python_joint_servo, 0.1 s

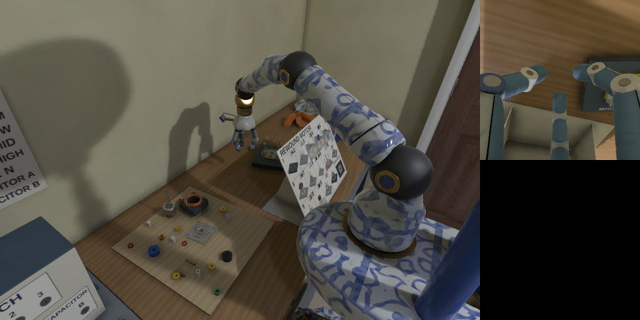R joints 17 59 -13 61 14 60 70, 623 -243 141, 3 -1 -100, -18 -98 0, 34, tips 0 -25 146, 22 13 147, -22 12 147. Torso joints 590. Base. Camera 67 555 681, 49 -69 -53, -81 -58 0
arm.servo_j([0.297, 1.024, -0.232, 1.068, 0.240, 1.040, 1.215])
arm.gripper.move(0.034)
arm.move_thumb(0.000, -0.025, 0.146)
arm.move_index(0.022, 0.013, 0.147)
arm.move_middle(-0.022, 0.012, 0.147)
torso.move(0.590)
base.move(0.000, 0.000, 0.000)

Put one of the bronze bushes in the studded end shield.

arm.servo_j([0.301, 1.025, -0.230, 1.066, 0.241, 1.041, 1.211])
arm.gripper.move(0.035)
base.move(0.005, 0.023, 0.000)
